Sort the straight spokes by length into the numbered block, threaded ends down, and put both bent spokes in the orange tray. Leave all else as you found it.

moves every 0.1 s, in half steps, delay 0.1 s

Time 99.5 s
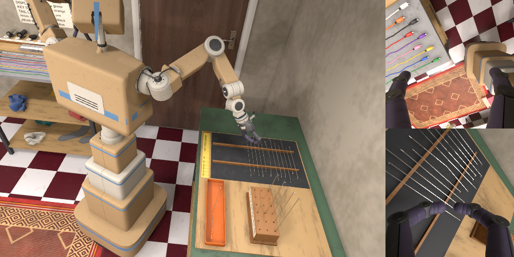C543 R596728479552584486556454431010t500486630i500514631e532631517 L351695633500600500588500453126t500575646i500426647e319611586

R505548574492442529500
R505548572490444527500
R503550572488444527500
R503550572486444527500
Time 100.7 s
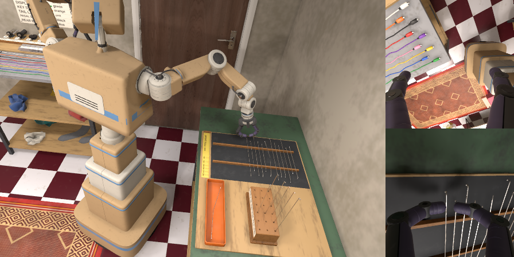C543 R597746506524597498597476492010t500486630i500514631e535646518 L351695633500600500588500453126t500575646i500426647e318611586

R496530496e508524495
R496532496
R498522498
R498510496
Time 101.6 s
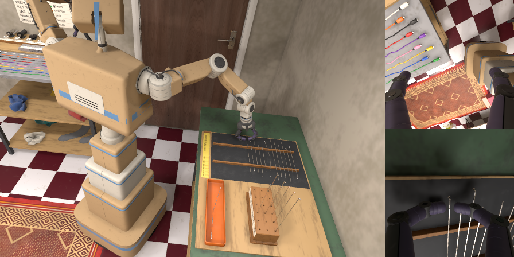C543 R597752506524597498597476493003t500491630i500510631e537650517 L351695633500600500588500453126t500575646i500426647e318611586

Rt500504499i500494499
Rt500500499i500498498
Rt500502498i500495497
Rt500503498i500494497
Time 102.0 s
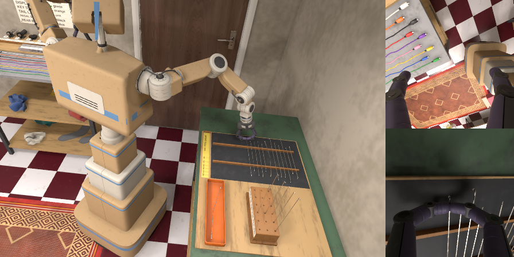C543 R597752506524597498597476493000t500493630i500506630e537650517 L351695633500600500588500453126t500575646i500426647e318611586

Ri500494497
R496496498t500504498i500494497
R496486498501500508500
R494476496503500518500t500502499i500496498
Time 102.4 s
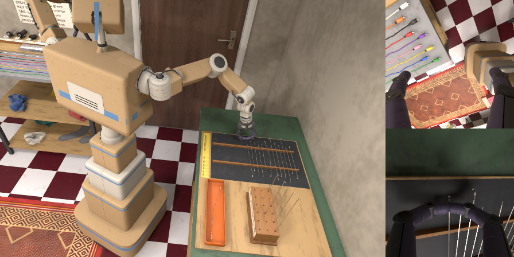C543 R597751506522597499597478493000t500494629i500505630e537649517 L351695633500600500588500453126t500575646i500426647e319611586

R492472497504500524500
R490472497502500524500
R492482497501498516500
hold
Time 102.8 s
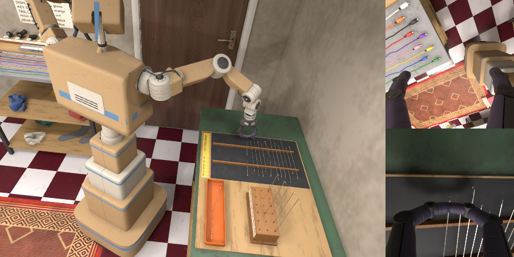C543 R596746506509600500599491492000t500494629i500505630e541646510 L351695633500600500588500453126t500575646i500426647e318611586

hold
hold
hold
hold
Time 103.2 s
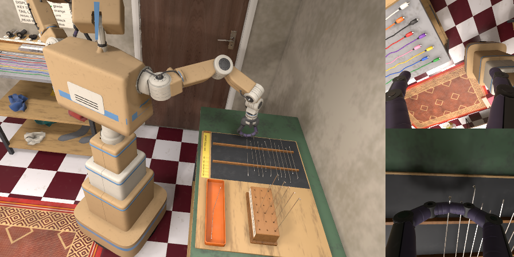C543 R595746506507600500599493493000t500494629i500505630e542647509 L351695633500600500588500453126t500575646i500426647e319611586

R494498496
hold
R494498498
hold
hold
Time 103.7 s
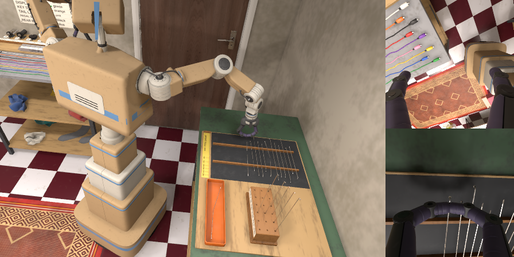C543 R595746506507600500599493493000t500494629i500505630e541646509 L351695633500600500588500453126t500575646i500426647e319611586

R499490482502514500500
R504480464504530500500
R506466441510546497500
R507454429514554495500
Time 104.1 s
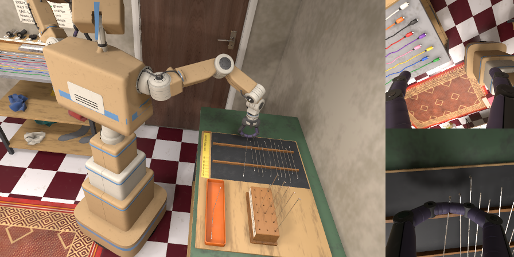C543 R597741498509600503595492469000t500494629i500505630e543642505 L351695633500600500588500453126t500575646i500426647e318611586

R503448424516556493500e507450455
R499448420515556491500
R497446416513558489500
R495446418511556487500
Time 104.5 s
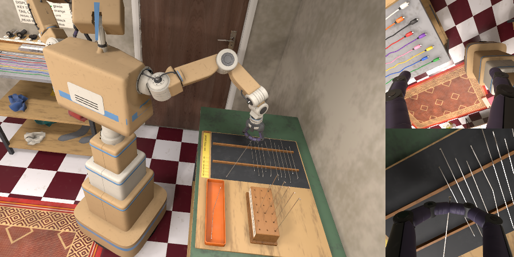C543 R598731484517598508577492437000t500494629i500505630e543630496 L351695633500600500588500453126t500575646i500426647e319611586

R491446418511554485500
R486442415511554483500
R484442415507554480500e479452487
R483444417505552480500
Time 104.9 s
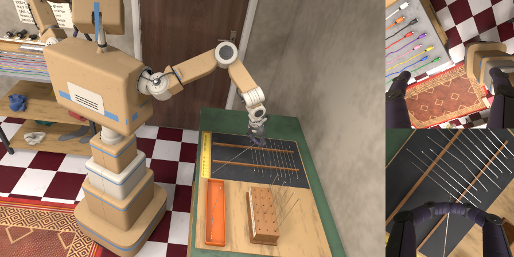C543 R596720467532595506546490412000t500494629i500505630e540620489 L351695633500600500588500453126t500575646i500426647e319611586

R481444417503550478500
R481444417499550478500
R481444417496550476500
R478444415496550476500
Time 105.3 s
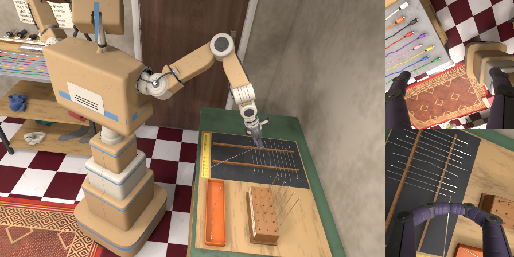C543 R593709450547588492510486401000t500494629i500505630e536612488 L351695633500600500588500453126t500575646i500426647e319611586

R476442413494550474500
R476442413494550474500i500495497e478484531
R476446415492548474500e482490531
R476446415490546475500
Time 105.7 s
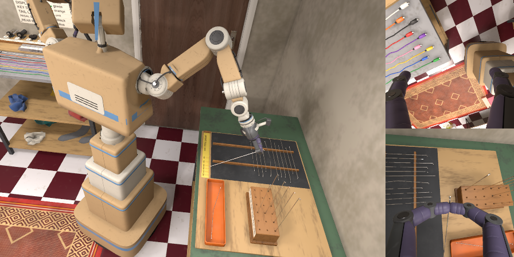C543 R588695430556576468468484407000t500494629i500505630e532608489 L351695633500600500588500453126t500575646i500426647e319611586

R476446411488544475500
R476448411488542475500
R476448409488542473500
R476450409486542473500t500503499
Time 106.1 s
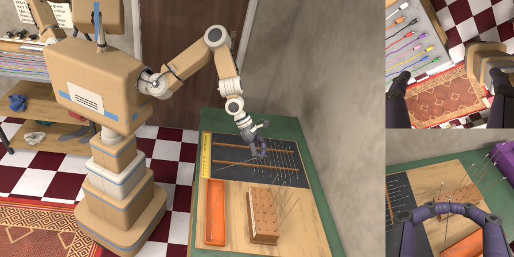C543 R583684411556562445439487422000t500493629i500505630e532609492 L351695633500600500588500453126t500575646i500426647e319611586

R478452409482540471500e516534533
R482452409480536471500e522542529
R486456409478534469500e530556524
R490460408474532470500i500495497e537572522
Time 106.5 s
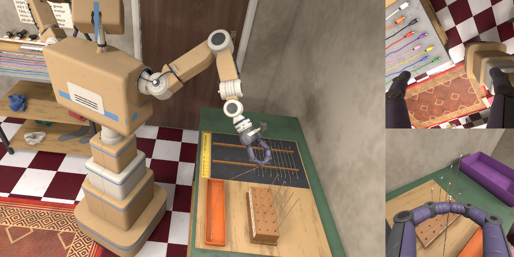C543 R580675395551545427421492440000t500494630i500505630e537616492 L351695633500600500588500453126t500575646i500426647e319611586

R501466416468528472500e541586517
R511472419464526472500
R532482434460522475500
R551490453461518479500
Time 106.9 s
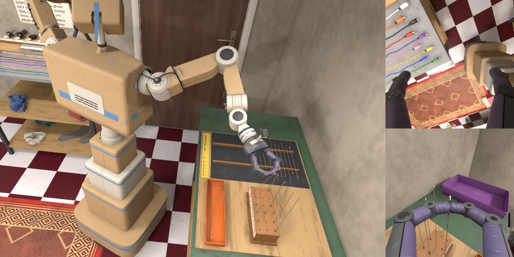C543 R583669379542517411410496456000t500494630i500505630e546634490 L351695633500600500588500453126t500575646i500426647e319611586

R554498474469512484500
R548502491481506489500
R526502500
hold
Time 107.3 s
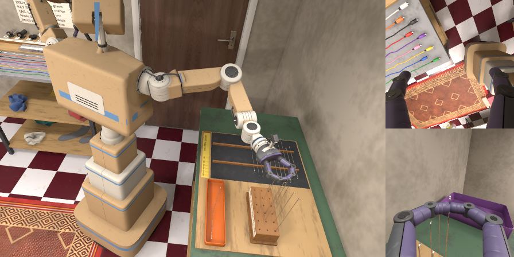C543 R593668376538500407407497462000t500494630i500505630e549646487 L351695633500600500588500453126t500575646i500426647e319611586

hold
hold
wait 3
R500500496
hold
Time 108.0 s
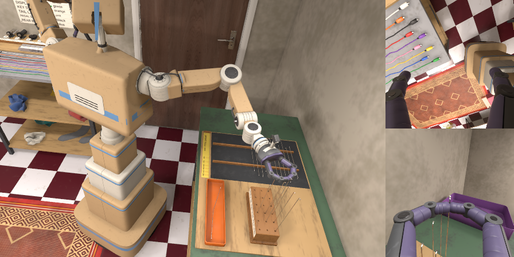C543 R593668376538500407408497462000t500494630i500505630e549646487 L351695633500600500588500453126t500575646i500426647e319611586

hold
hold
R498502500
R498506502
R498510500
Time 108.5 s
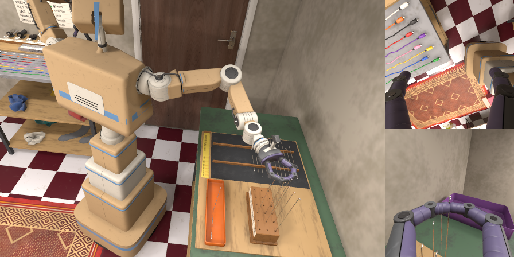C543 R593669376538500407408497462000t500494630i500505630e550647487 L351695633500600500588500453126t500575646i500426647e319611586

R498516498
R498520498
R498526498e500514506
R498538498e500518506
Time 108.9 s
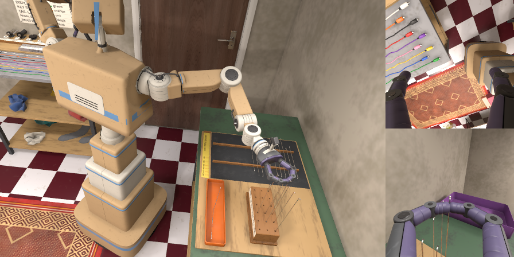C543 R593673376538500407408497462000t500494630i500505630e550649486 L351695633500600500588500453126t500575646i500426647e319611586

R496548498e500526504 Le523502517
R496546498
R498538498
R498522498
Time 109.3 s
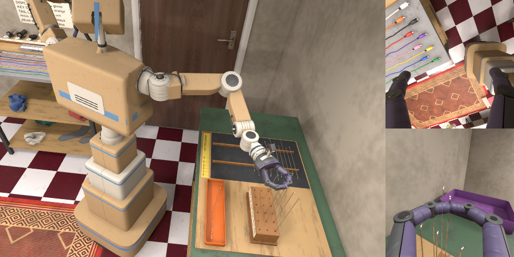C543 R593682376538500407407497462000t500494630i500505630e550655484 L351695633500600500588500453126t500575646i500426647e319611586

hold
R496500498
hold
Rt500502499i500497498
Rt500500499i500499500
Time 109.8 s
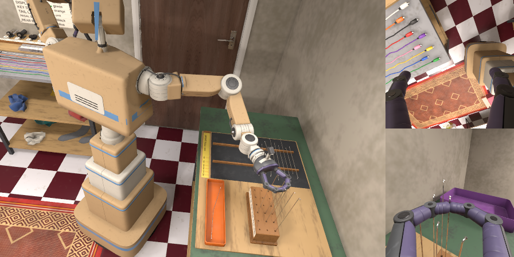C543 R593684376538500407408497462000t500494630i500505630e550655484 L351695633500600500588500453126t500575646i500426647e319611586

Rt500493500i500507500
Ri500508500
Rt500493500i500508500
Rt500497500i500504500
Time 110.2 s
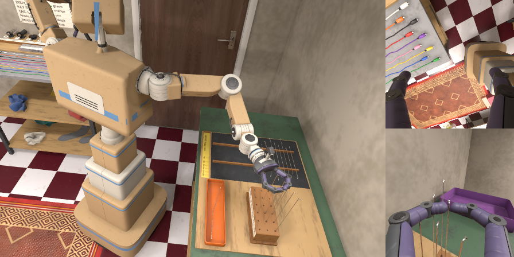C543 R593684376538500407408497462009t500486630i500512630e550655484 L351695633500600500588500453126t500575646i500426647e319611586

R496498502t500499500
R491490517
R486482537500500502500
R490488561509492511500
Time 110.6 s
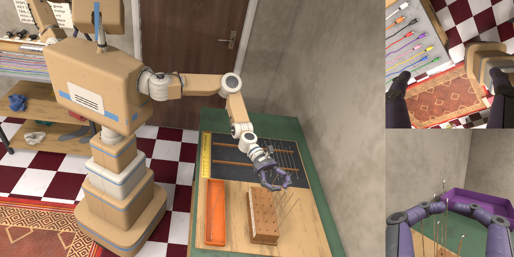C543 R592682380538501408408496462010t500486630i500513630e550653488 L351695633500600500588500453126t500575646i500426647e319611586

R499500578517482521500e475432574
R506508590520474531500
R508514594520470535500
R508518598521468539500
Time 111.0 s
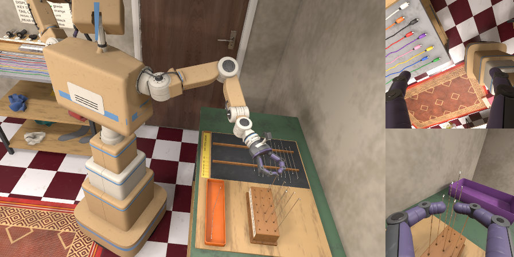C543 R593684399551521416417485446010t500486630i500513630e544639500 L351695633500600500588500453126t500575646i500426647e319611586

R508522592519466539500e455424545
R510526590515464539500e458432531
R510532588513462539500e461440521
R510536586510460537500e467452514
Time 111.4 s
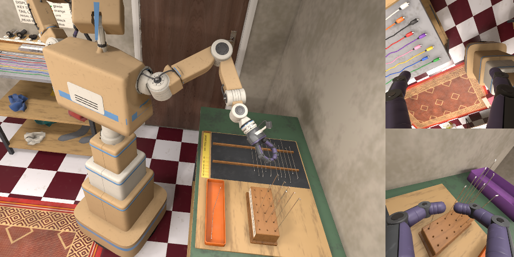C543 R595690418561544434439471426010t500486630i500513630e537625505 L351695633500600500588500453126t500575646i500426647e319611586

R509538582508458538500e473462510
R509542582506456538500e478470507
R507546580504454536500e486480501
R509550580502452536500e492488501
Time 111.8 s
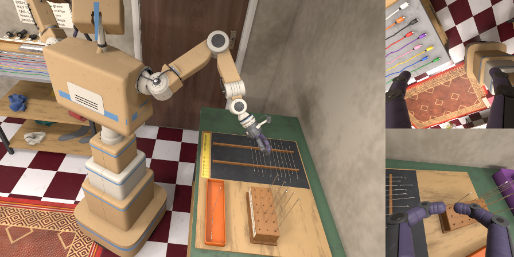C543 R598700439564564458478462410010t500486630i500513630e533617503 L351695633500600500588500453126t500575646i500426647e319611586

R509552578502452534500
R507554576500450532500
R505558576498446532500
R507560574496446532500
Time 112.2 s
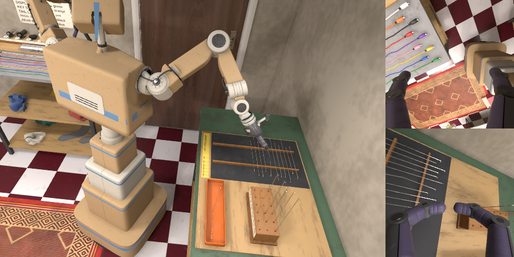C543 R599711454560577476514460409010t500486630i500513630e535618501 L351695633500600500588500453126t500575646i500426647e319611586

R507560574496446530500e514528505
R505560572494446528500e516532507
R505560574494444526500
R503558572492444527500
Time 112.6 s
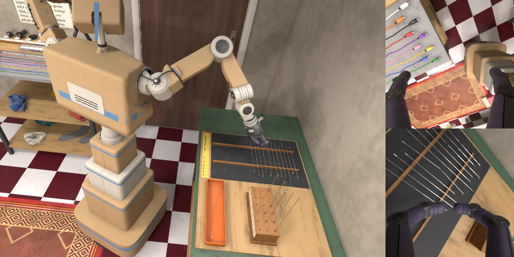C543 R601723470548587493555463425010t500486630i500513630e538623501 L351695633500600500588500453126t500575646i500426647e319611586

R503560576490442525500
R503558576487444523500
R501558576485444521500
R501556576481444519500
